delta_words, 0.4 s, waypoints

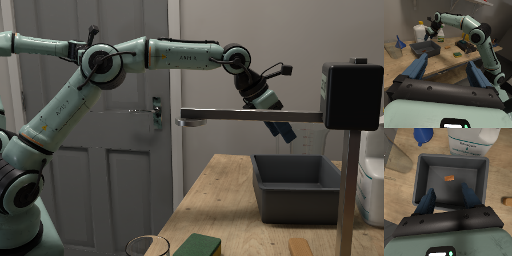R 222 212 897, 55 83 11, 20 0 -98, 64. L -255 49 1158, 66 19 -73, -75 3 -66, 94. Camera 401, 0 21 98, 100 1 0

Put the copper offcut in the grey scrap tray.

done
